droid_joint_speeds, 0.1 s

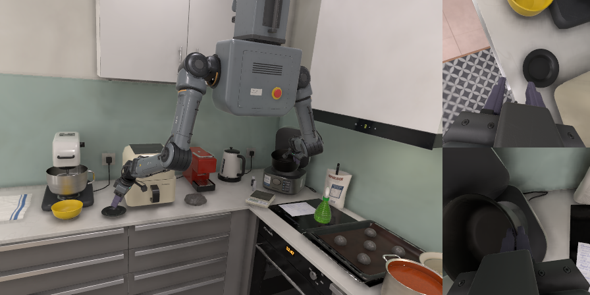R joints -11 21 27 85 -1 -49 64, 403 -660 1097, 39 -53 -76, -92 -26 -29, 8. L joints -22 13 16 88 -2 -49 55, 325 496 978, 30 31 -90, 85 -51 11, 40. Torso joints 786. Base. Camera -1031 639 1623, 87 -44 -25, -43 -90 9

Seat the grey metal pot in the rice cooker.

[0.23, 0.07, -0.08, -0.52, 0.01, 0.21, -0.05, 1.00, 0.00, 0.00, 0.00, 0.00, 0.00, 0.00, 0.00, 0.57, 0.000, 0.000, 0.000, 0.00]
